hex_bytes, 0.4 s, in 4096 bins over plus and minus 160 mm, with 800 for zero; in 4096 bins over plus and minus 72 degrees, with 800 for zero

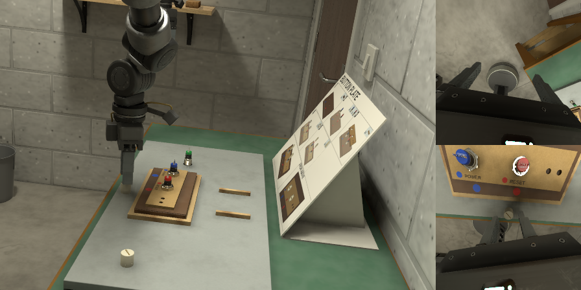R -145 438 993, 0 100 0, 25 0 -97, 40. L -161 278 1679, 0 100 0, 65 0 -76, 110. Base. Camera 498, 4 34 94, 99 -11 0

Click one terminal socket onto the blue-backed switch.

7FE8019078017FC801FF2800800800800800800000800800800
